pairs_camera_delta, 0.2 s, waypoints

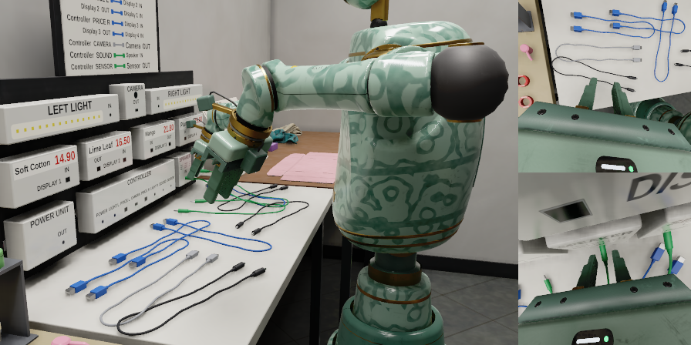R -206 5 1590, -44 84 31, 26 -21 94, 28. L -70 35 869, -40 78 48, 59 -19 78, 28. Base. Camera 425, 0 -98 -22

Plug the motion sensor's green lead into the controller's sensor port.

R: position x=+26 y=-12 z=-20 rotation rx=+0.0 ry=-4.0 rz=-0.4 | L: position x=+1 y=+0 z=+0 | base forward=+0 left=+0 turn_left=+0.0
